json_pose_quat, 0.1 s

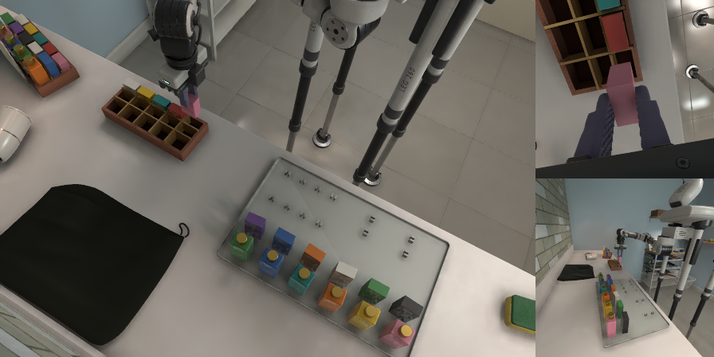R 590 -172 144, 0 0 -100, -98 -20 0, 21. Base. Camera 940 339 901, -37 -28 -89, -67 74 5
{"arm": {"position": [0.590, -0.172, 0.144], "rotation": [0.002, -0.774, 0.633, 0.001], "gripper": 0.021}, "base": [0.000, 0.000, 0.000]}

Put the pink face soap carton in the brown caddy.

{"arm": {"position": [0.590, -0.173, 0.129], "rotation": [0.001, -0.774, 0.633, -0.001], "gripper": 0.000}}
